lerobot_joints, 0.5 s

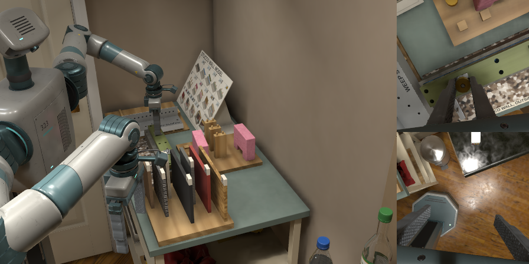R joints 109 59 -88 129 -71 98 -108, 439 -281 380, 0 0 -100, 0 -100 0, 128. L joints 86 114 -112 121 -102 68 -158, 235 628 105, 0 0 -100, 23 -97 0, 28. Torso joints 836. Base. Camera 785 -1100 1146, -18 84 -51, 98 19 -4
{"right_j1.pos": 108.9, "right_j2.pos": 58.9, "right_j3.pos": -88.0, "right_j4.pos": 129.5, "right_j5.pos": -70.7, "right_j6.pos": 97.6, "right_j7.pos": -107.9, "right_grip.pos": 100, "left_j1.pos": 86.0, "left_j2.pos": 114.0, "left_j3.pos": -111.6, "left_j4.pos": 121.0, "left_j5.pos": -102.4, "left_j6.pos": 67.6, "left_j7.pos": -157.6, "left_grip.pos": 22, "t1.pos": 836.2, "forward.pos": 0.0, "left.pos": 0.0, "turn_left.pos": 0.0}

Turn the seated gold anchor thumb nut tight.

{"right_j1.pos": 108.9, "right_j2.pos": 58.9, "right_j3.pos": -88.0, "right_j4.pos": 129.5, "right_j5.pos": -70.7, "right_j6.pos": 97.6, "right_j7.pos": -107.9, "right_grip.pos": 100, "left_j1.pos": 85.9, "left_j2.pos": 113.9, "left_j3.pos": -111.5, "left_j4.pos": 121.0, "left_j5.pos": -102.3, "left_j6.pos": 67.6, "left_j7.pos": -158.6, "left_grip.pos": 34, "t1.pos": 836.2, "forward.pos": -0.2, "left.pos": 0.1, "turn_left.pos": 0.0}
